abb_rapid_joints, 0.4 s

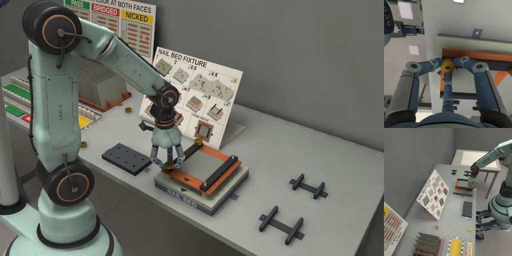R joints 17 -6 137 4 39 5, 263 -88 99, 0 -1 -100, 91 -42 0, 22, tips 0 -20 146, 17 10 146, -16 10 146. Torso joints 179. Base. Camera -411 -712 853, 65 51 -56, 60 -80 -4
MoveAbsJ [17.4,-5.9,136.6,4.2,38.9,4.6], vmax, fine, tool0;
g_MoveTo 22.5;
Set_thumb [0.0,-19.6,145.9];
Set_index [16.5,9.5,146.3];
Set_middle [-16.4,9.6,146.3];
Set_torso [179.2];
Set_base [0.0,0.0,0.0];

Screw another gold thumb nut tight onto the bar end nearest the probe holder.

MoveAbsJ [17.6,-6.0,136.5,4.7,39.3,59.6], vmax, fine, tool0;
g_MoveTo 7.6;
Set_thumb [0.0,-4.2,138.4];
Set_index [-4.2,-2.1,134.1];
Set_middle [3.8,-3.3,134.1];
Set_base [0.0,0.1,0.0];
